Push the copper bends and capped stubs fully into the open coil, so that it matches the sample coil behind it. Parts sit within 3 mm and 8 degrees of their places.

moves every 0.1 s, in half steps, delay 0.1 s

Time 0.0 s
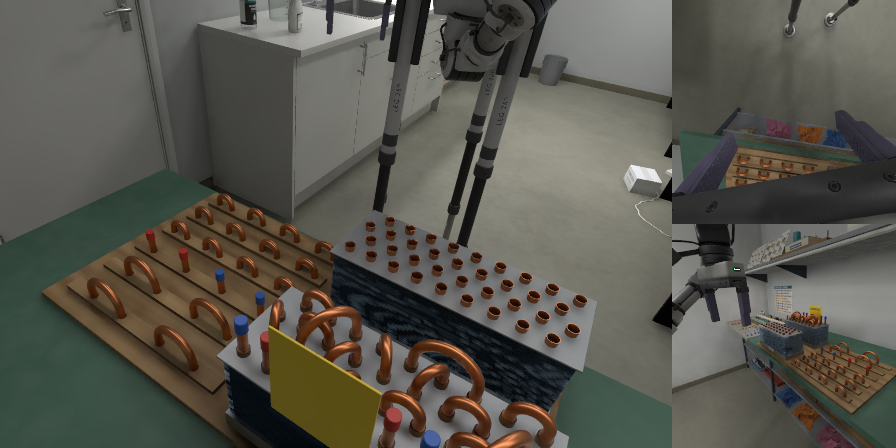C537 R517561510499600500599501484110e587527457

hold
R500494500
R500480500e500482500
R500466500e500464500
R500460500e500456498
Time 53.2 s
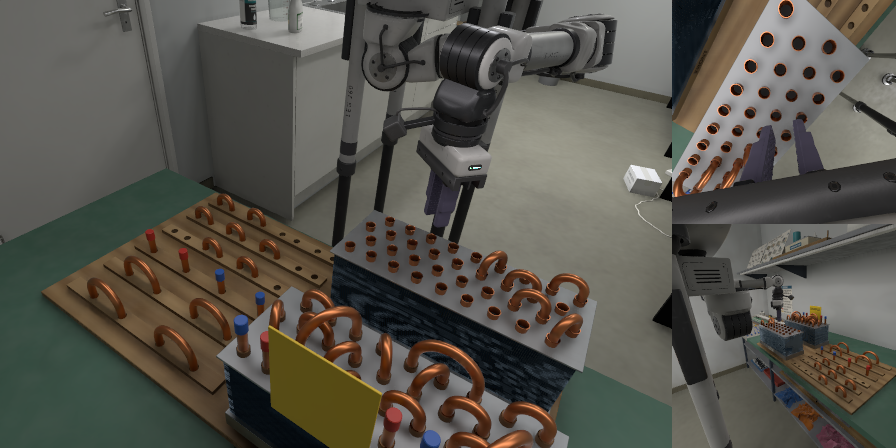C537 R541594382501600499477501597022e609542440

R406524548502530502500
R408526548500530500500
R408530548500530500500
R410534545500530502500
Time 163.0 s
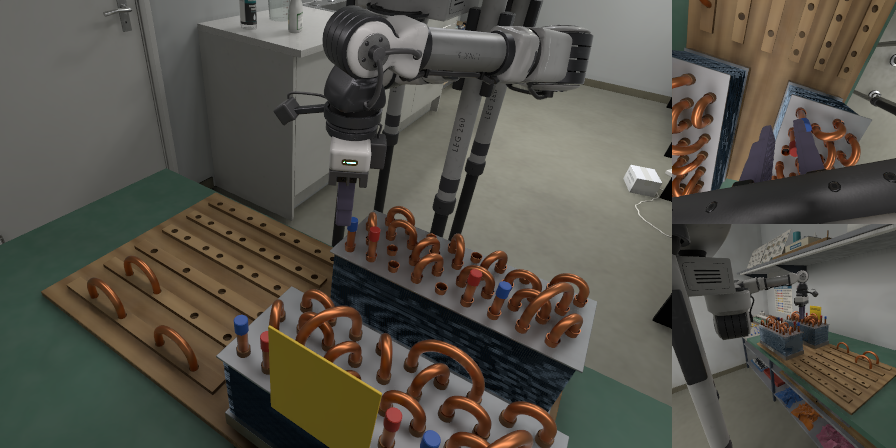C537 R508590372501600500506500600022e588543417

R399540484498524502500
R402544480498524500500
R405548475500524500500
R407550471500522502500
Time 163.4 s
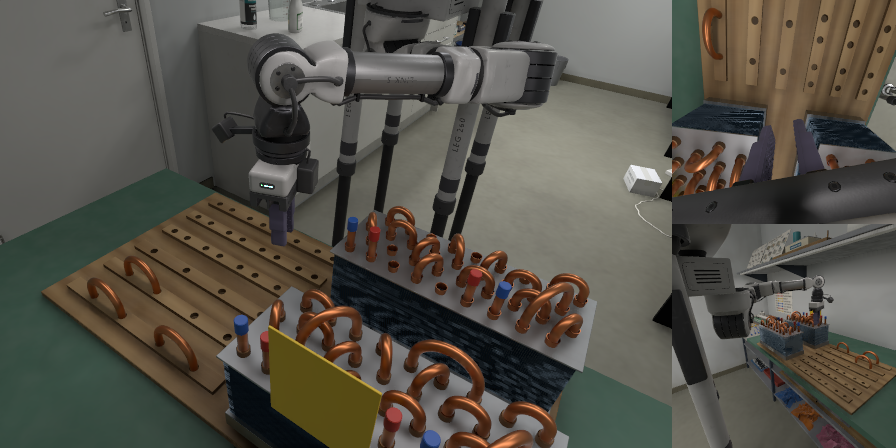C537 R487599369501600500523500597022e571546407

R408552465498522502500
R410552463498524500500
R413552458498524500500
R417552456498522500500
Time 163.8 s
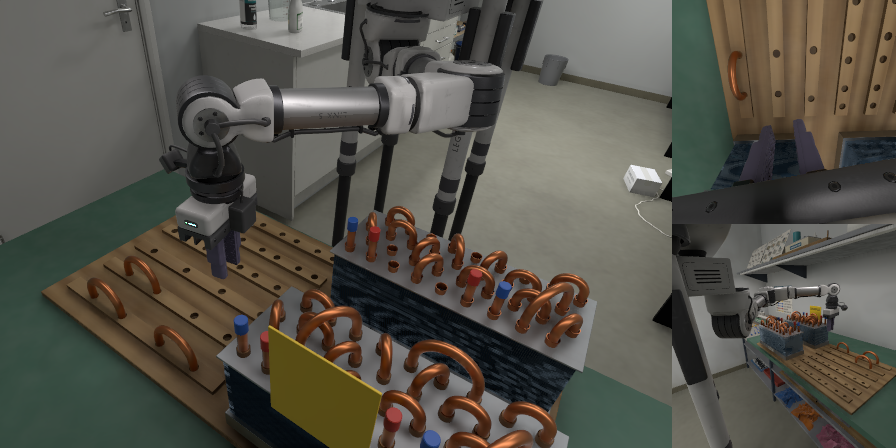C537 R468610362501600500539500592022e552553400

R421554455498522502500
R433552459498520502500
R451550467500516500500
R473542480498510500500
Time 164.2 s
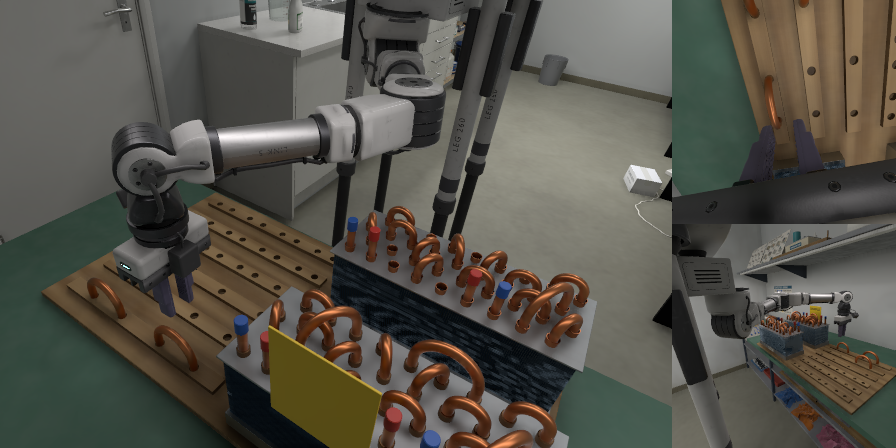C537 R453621353500600500552500585022e533560397

R491532491
R502516498
hold
R502500498
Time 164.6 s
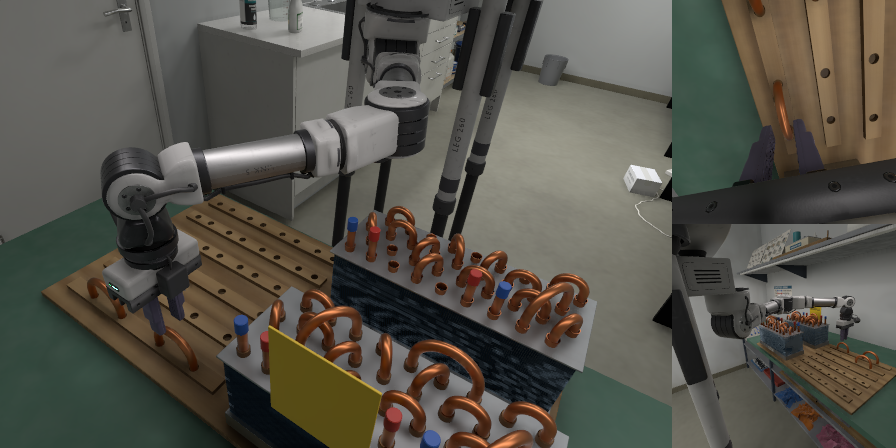C537 R450626352500600499555500584022e528564398

hold
hold
hold
R500514500
R500526502502498500500
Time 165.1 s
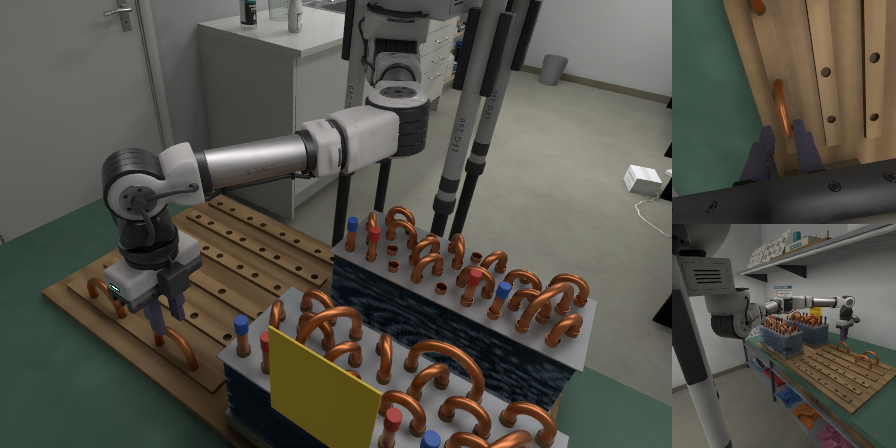C537 R451626351500600499555501584022e528564398

R500534502
R500532500
R500524500
R500512500
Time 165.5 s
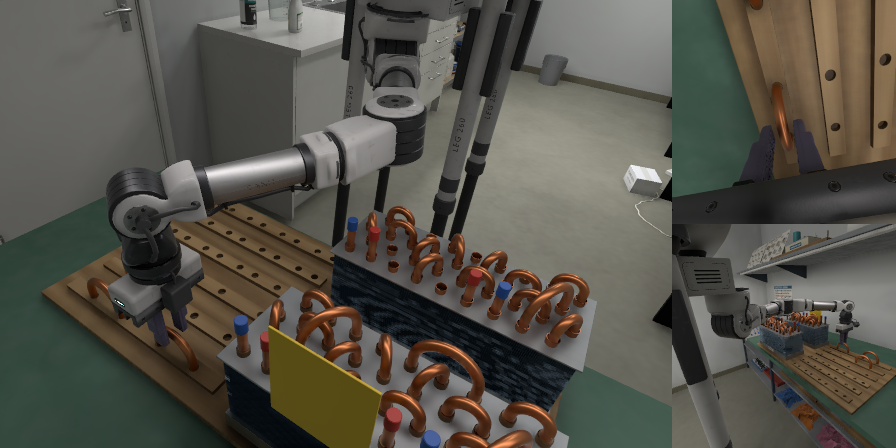C537 R451633351500600500554500584022e528567398

R500506500
R500502500
hold
R500500500500500500478
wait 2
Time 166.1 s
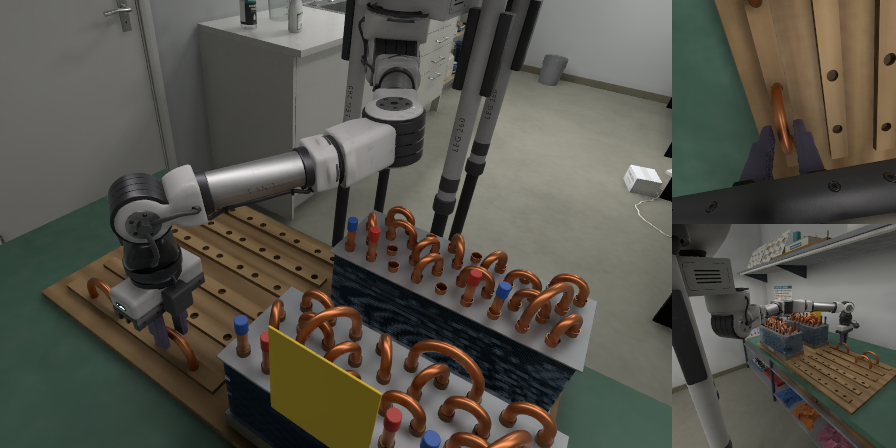C537 R451634351500600500554500584022e528568398

hold
hold
hold
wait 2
R500482500
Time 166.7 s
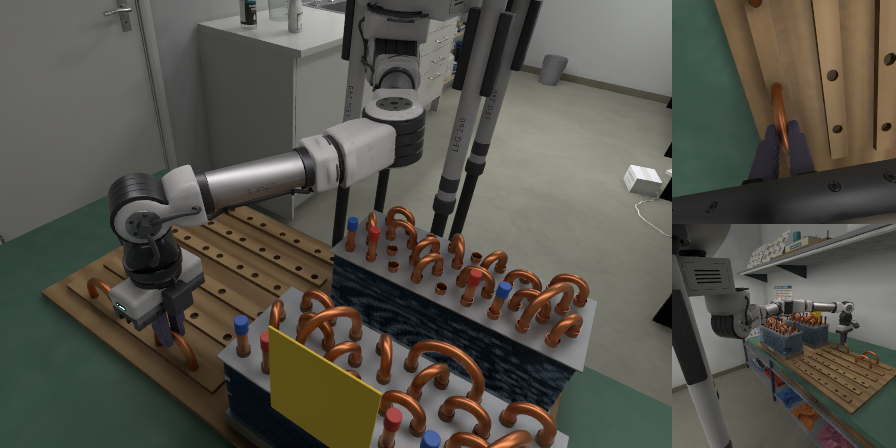C537 R451634351500600500554500584011e528568398

R500464502
R510446515
R524438529
R541436547
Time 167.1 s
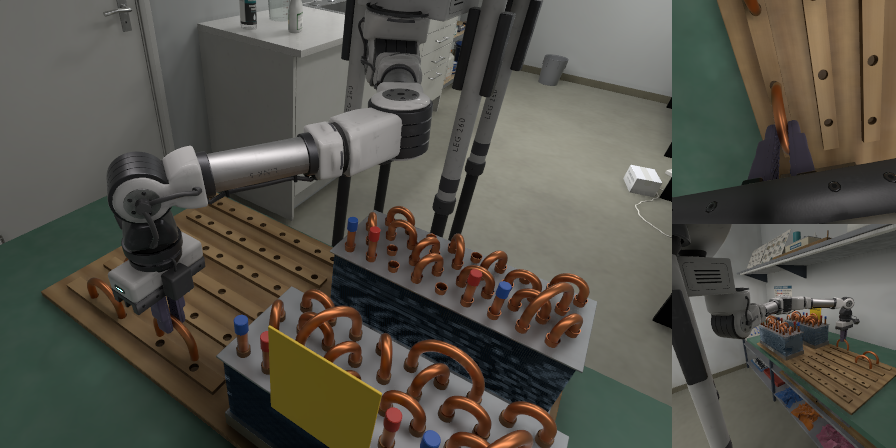C537 R452626353500600500554500584011e530564397

R553436559
R562438566
R566440567
R568442567
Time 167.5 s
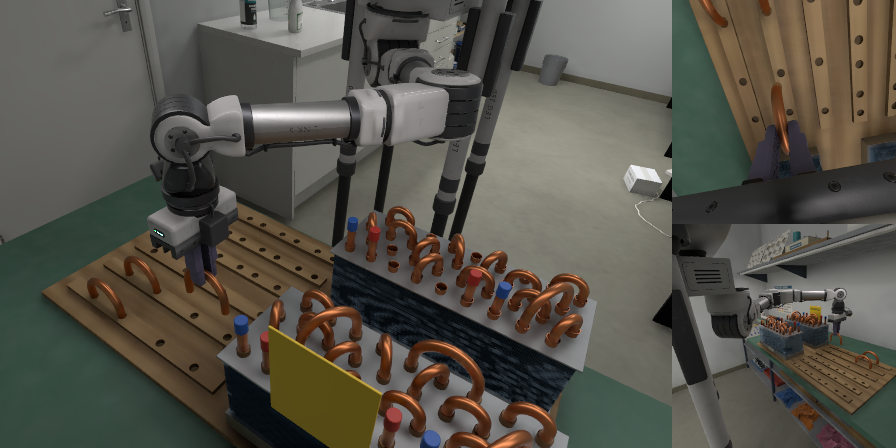C537 R463613365500600499554501584011e545556398

R570444567
R572444562
R573442558
R577442556
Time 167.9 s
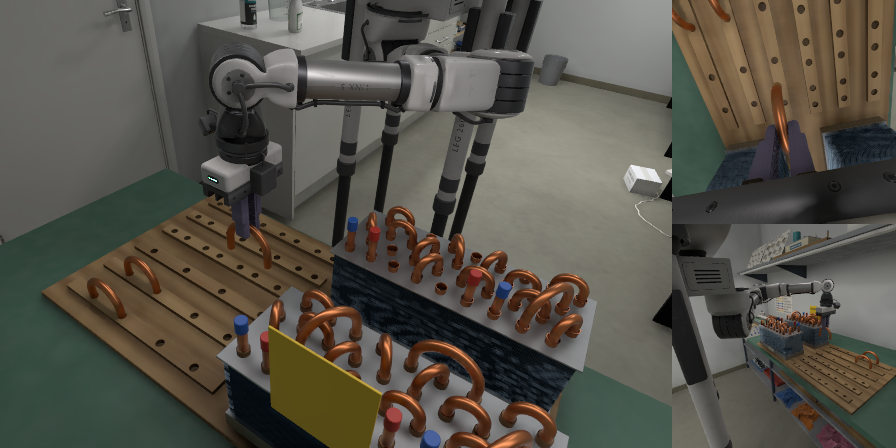C537 R478601379500600499554501584011e563549403

R578442553e574478538
R582444549
R585446544
R590450537502502498500
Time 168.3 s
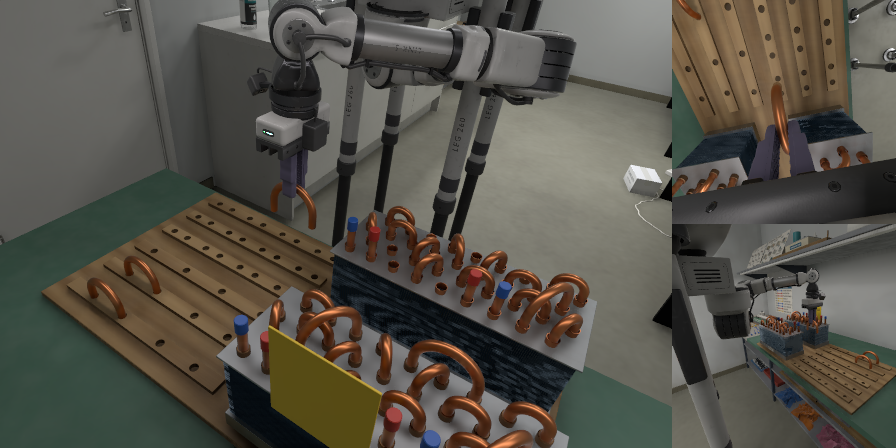C537 R494589389500600499554501584011e579544411

R596456533
R600466524
R605474515e579480584
R608482505e573480588
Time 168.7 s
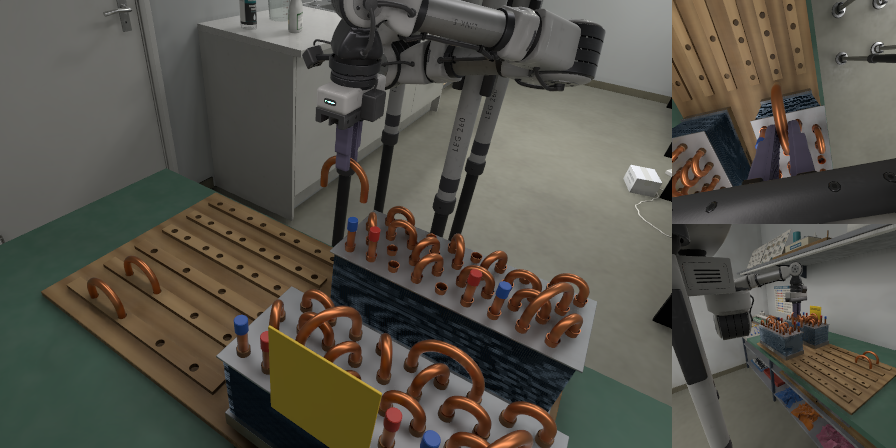C537 R514581396500600500555500584011e595542423

R608488494
R606494480e555506573
R605498471e543492571
R603500461e532498556
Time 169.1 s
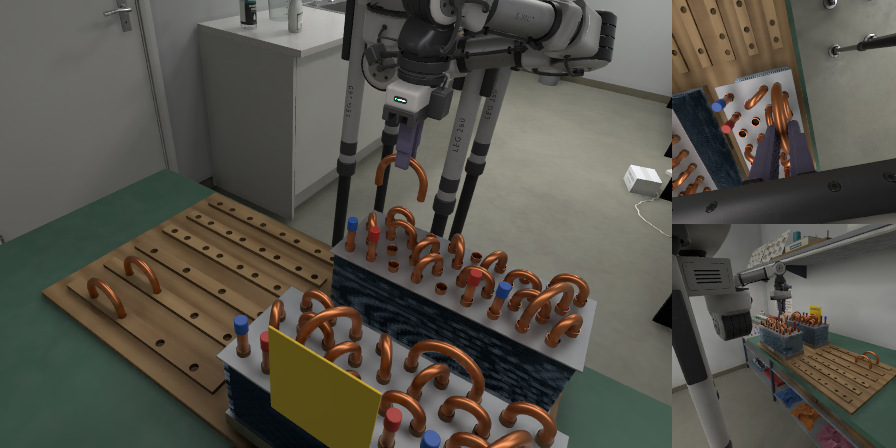C537 R537579393500600500555500584011e609540440

R598500453e526514537
R593504444500500500500e514500528
R590506436e505482523
R583514433
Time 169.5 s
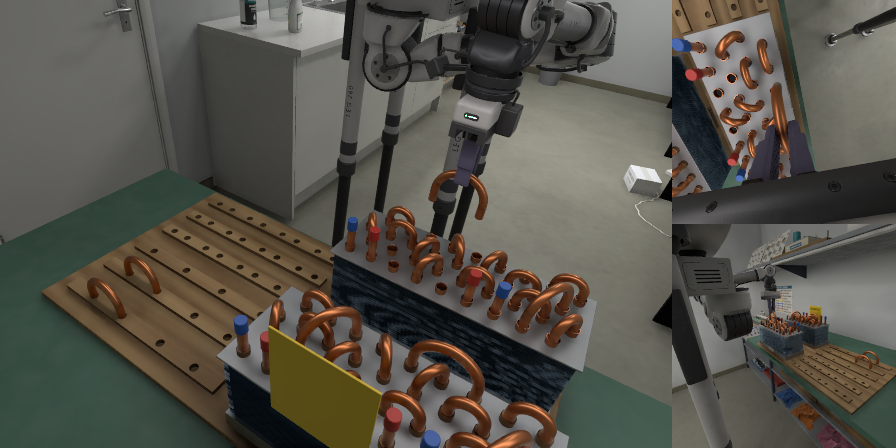C537 R557580383500600501555500584011e615541450

R575524434
R557540447
R537550462
R515546480
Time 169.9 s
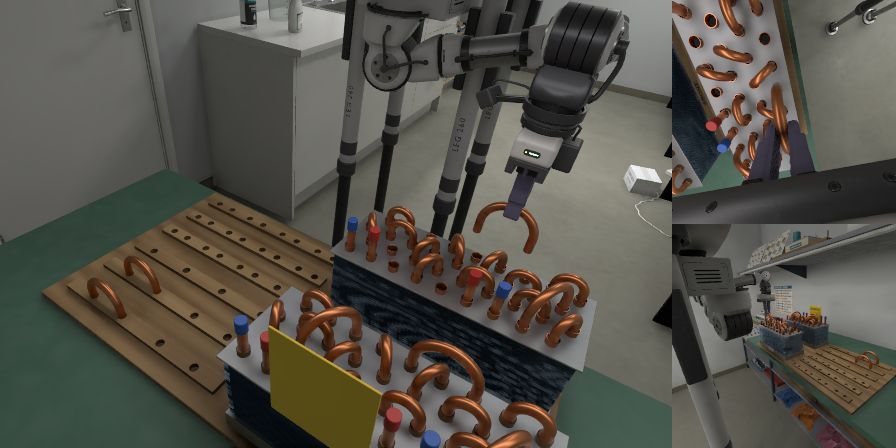C537 R572586372500600501555499584011e615542449

R503534493
R498518500498500500500
hold
R500500500
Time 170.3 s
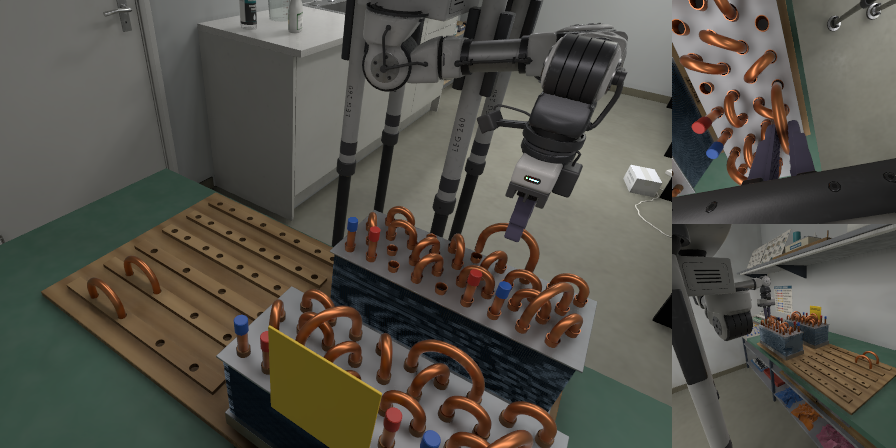C537 R573592370500600500555500584011e616546448

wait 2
R500506500
R500514500
R500520500
R500520500
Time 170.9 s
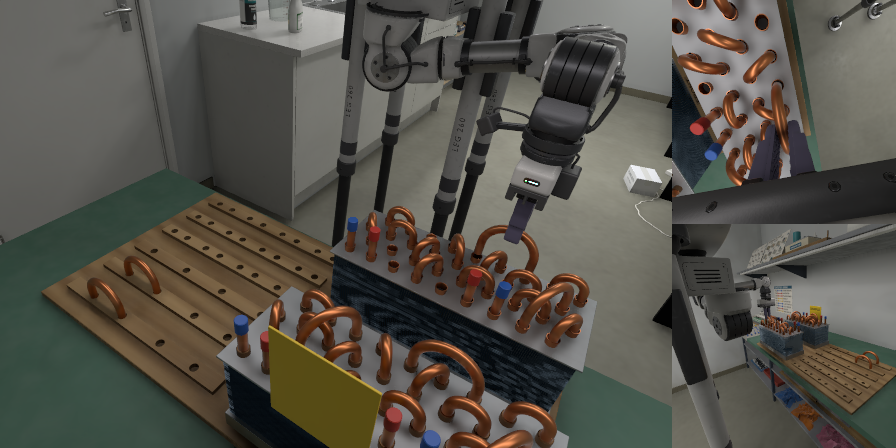C537 R573593370500600500555500584011e616547449

R500516500
R500514500
hold
hold
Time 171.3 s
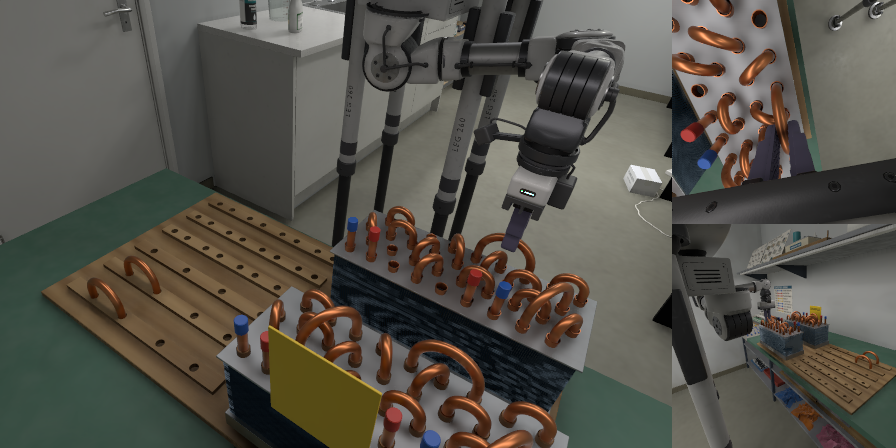C537 R573597370500600500555500584011e616549449

R500502500500500500511
hold
R500500500
hold
hold
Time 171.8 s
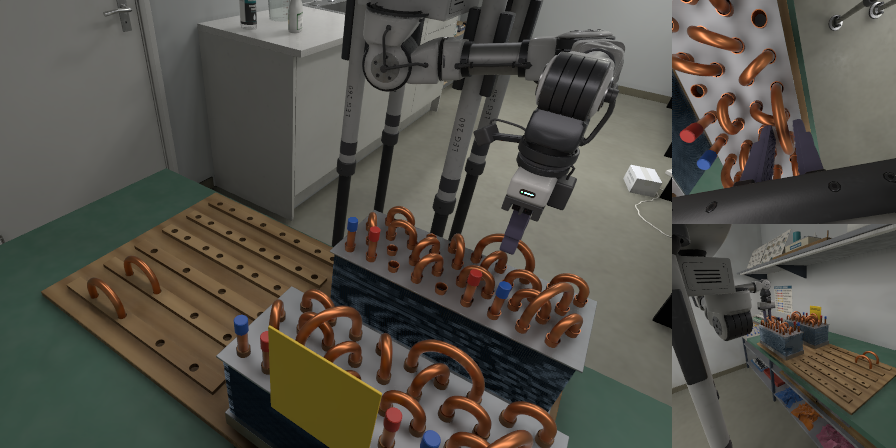C537 R573597370500600500555500584022e616549449

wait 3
R500482500
R496462501
R482446503
R464444505
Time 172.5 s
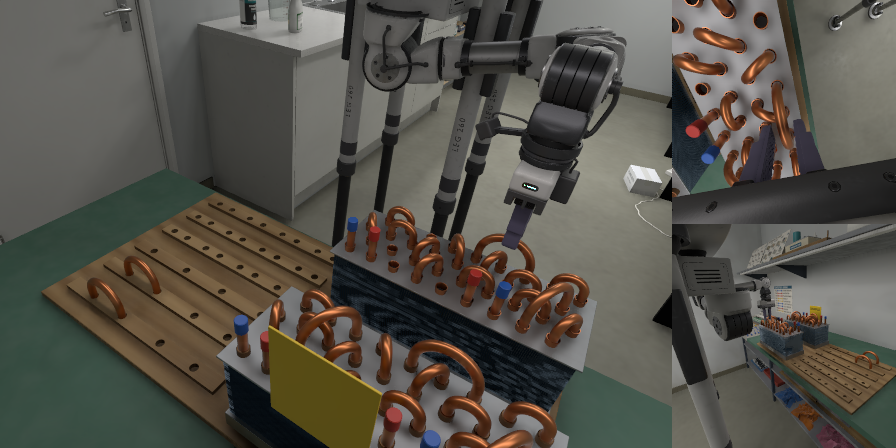C537 R572592370500600499555500584022e615546448

R432460508
R405480512
R389496514
R387504514
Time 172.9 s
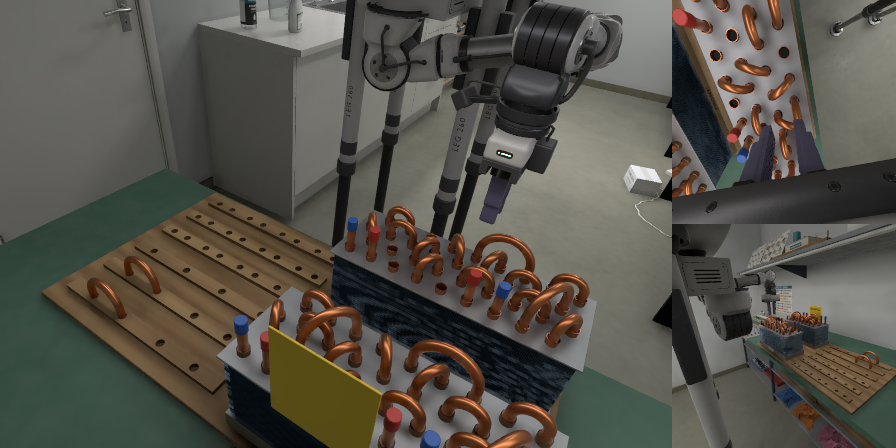C537 R560585372500600499555500584022e612542444

R387510516
R387514516
R387514514
R389514514
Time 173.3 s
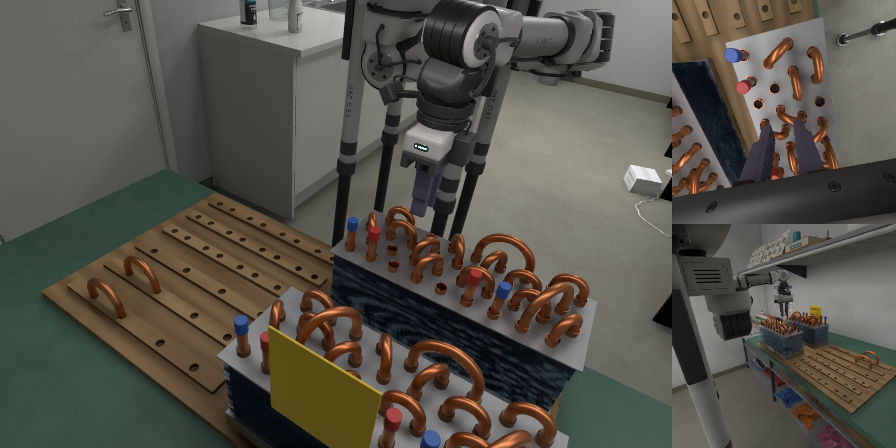C537 R536586375500600499555500584022e604539433

R389516516
R389520514
R389526514
R389528514
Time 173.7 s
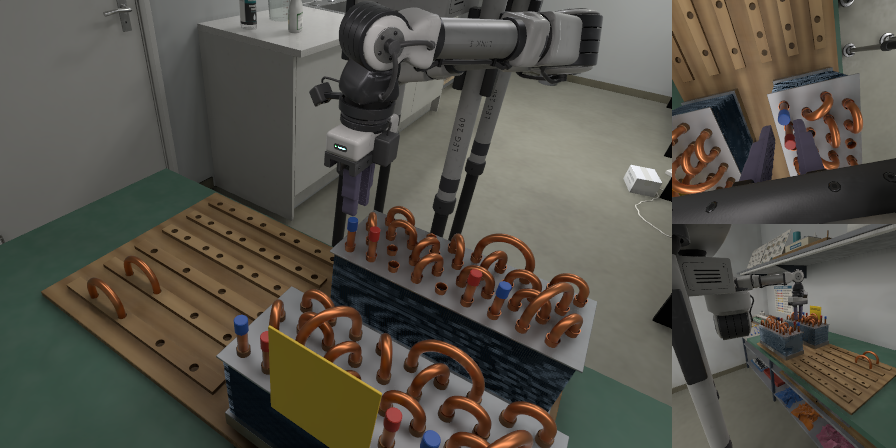C537 R510590378500600500555500584022e587538418

R391532514
R393534514
R393538514
R393538514
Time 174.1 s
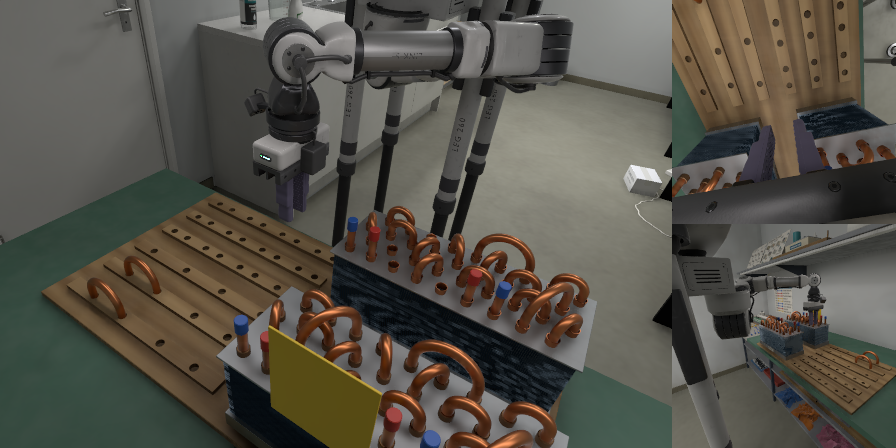C537 R487597381500600500555500584022e570540408

R393538514
R393538516
R393540516
R393540514
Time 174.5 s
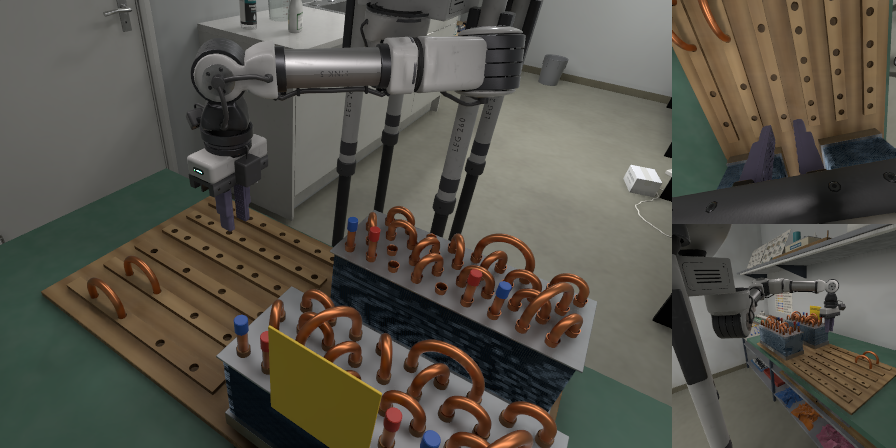C537 R467604384500600500555500584022e555542403

R395540513
R395540513
R395540513
R397542513
